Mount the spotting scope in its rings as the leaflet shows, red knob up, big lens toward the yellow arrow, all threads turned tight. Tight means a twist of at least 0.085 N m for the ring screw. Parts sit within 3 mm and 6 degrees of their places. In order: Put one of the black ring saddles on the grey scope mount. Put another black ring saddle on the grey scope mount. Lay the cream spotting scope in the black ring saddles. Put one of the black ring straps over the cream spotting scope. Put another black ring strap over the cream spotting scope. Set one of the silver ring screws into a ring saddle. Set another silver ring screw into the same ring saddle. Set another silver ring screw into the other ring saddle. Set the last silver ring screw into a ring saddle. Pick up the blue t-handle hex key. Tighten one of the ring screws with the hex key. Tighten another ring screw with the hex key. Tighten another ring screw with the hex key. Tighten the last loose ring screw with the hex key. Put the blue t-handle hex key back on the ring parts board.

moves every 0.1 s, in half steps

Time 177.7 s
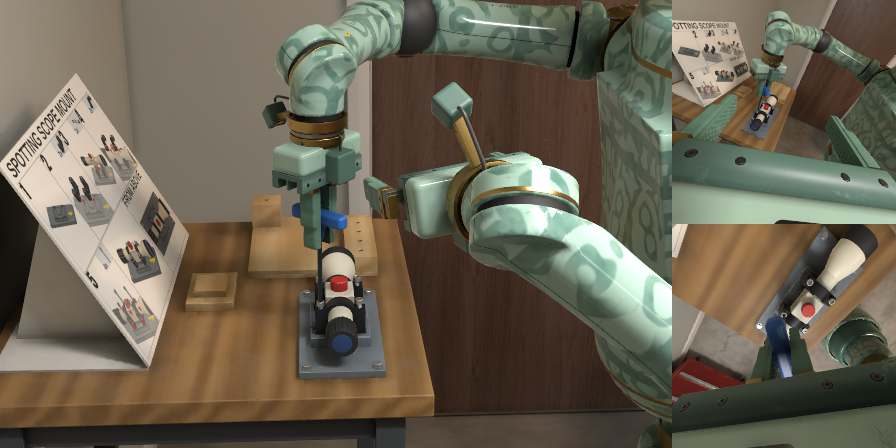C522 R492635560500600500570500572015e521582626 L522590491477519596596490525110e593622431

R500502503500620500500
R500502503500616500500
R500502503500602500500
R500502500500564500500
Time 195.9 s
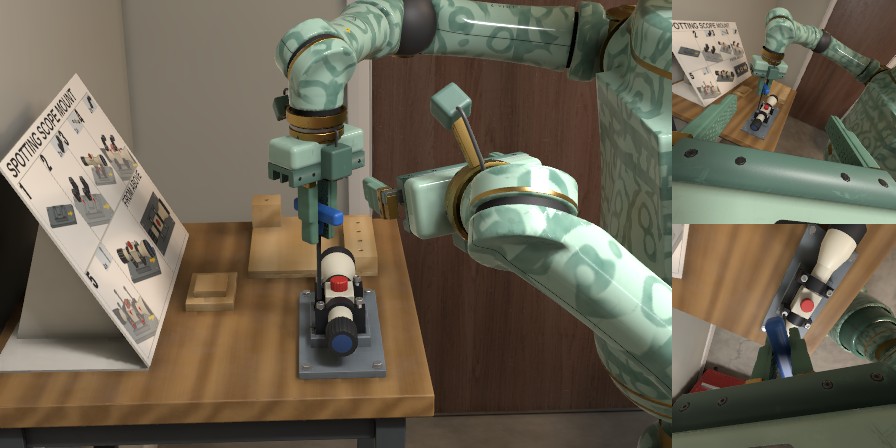C522 R492633559499600500566500575015e521581626 L522590491477519596596490525110e593622431

R503498500500380500500
R501498498500378500500
R501500498500378500500
R500498500500380500500
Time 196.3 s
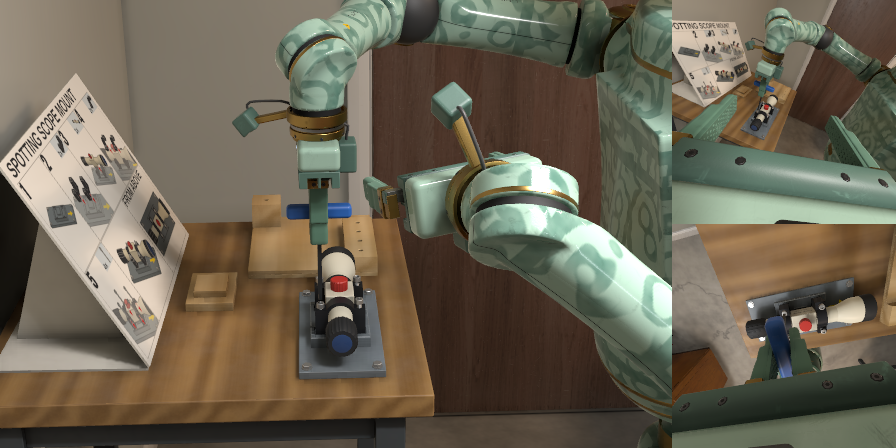C522 R492633559499600500483500598015e522577626 L522590491477519596596490525110e593622431

R502498501500380500500
R503498500500380500500
R503500500500378500500
R500500500500378500500
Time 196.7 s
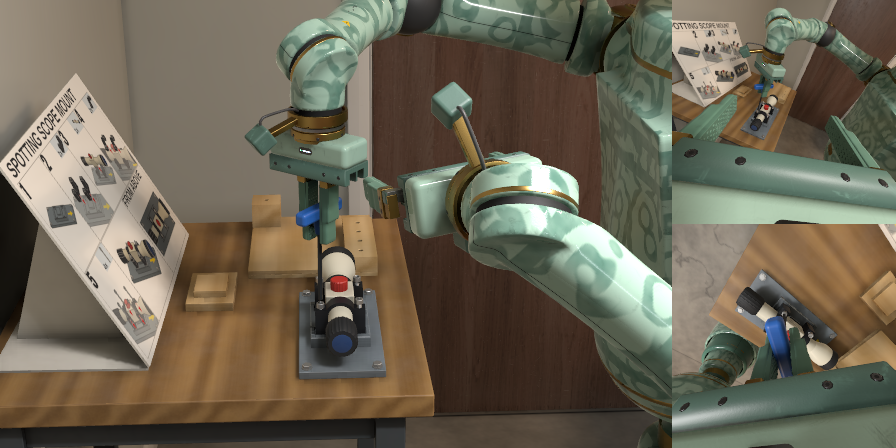C522 R492633559499600499412500548015e522574626 L522590491477519596596490525110e593622431

R502498501500378500500
R502498501500378500500
R502498501502380501500
R503498500500382500500
